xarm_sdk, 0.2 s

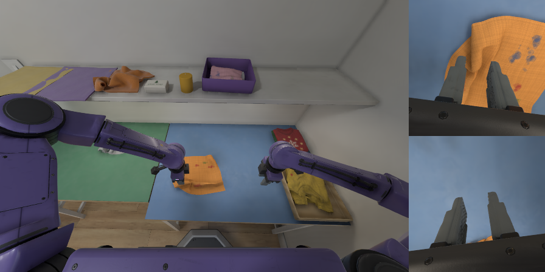R 376 -270 112, 0 0 -100, -100 5 0, 31. L 390 110 85, 0 -1 -100, 100 7 0, 31. Base. Head 0 50. Camera 127 0 715, 64 0 -77, 0 -100 0
right.set_servo_cartesian([376.4, -269.7, 112.0, 179.8, 0.0, -92.8])
right.set_gripper_position(282)
left.set_servo_cartesian([389.6, 110.1, 85.0, -179.9, 0.6, 94.2])
left.set_gripper_position(277)
base.move(0.0, 0.0, 0.0)
head.move(0.0, 50.0)

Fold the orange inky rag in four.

right.set_servo_cartesian([376.4, -269.5, 111.8, 179.8, -0.1, -92.8])
left.set_servo_cartesian([389.2, 156.2, 82.1, -179.9, 0.1, 91.5])
